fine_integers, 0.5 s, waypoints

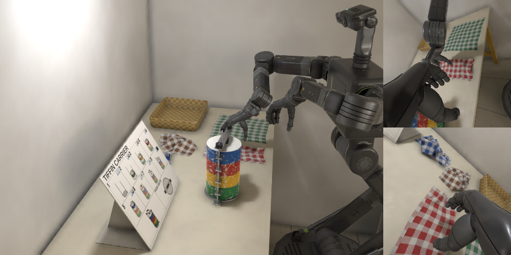R 465 -119 90, 0 0 -100, 97 -23 0, 75, tips 15 3 125, 21 91 126, 4 96 126, -13 96 121, -28 96 106. L 311 81 251, 0 0 -100, -46 89 0, 59, tips 15 -10 124, 21 -84 125, 4 -84 125, -12 -85 121, -27 -87 109. Base. Camera 709 1528 954, -3 -90 -44, -100 3 0
46475,-11913,8982,-24557,-19524,-32,7473,1522,336,12454,2105,9055,12572,421,9564,12550,-1264,9595,12137,-2781,9646,10634,31063,8070,25074,7363,-30518,53,5949,1498,-982,12444,2121,-8426,12539,389,-8435,12531,-1238,-8528,12132,-2705,-8721,10896,0,0,0

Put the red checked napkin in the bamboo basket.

46461,-12413,5982,-24553,-19528,-41,6221,1522,1197,12441,2105,8497,12573,423,8753,12564,-1262,8508,12141,-2726,8678,10885,30995,7984,24998,7363,-30517,53,5880,1548,-960,12441,2114,-8384,12538,434,-8433,12519,-1244,-8492,12188,-2728,-8796,10920,54,18,1
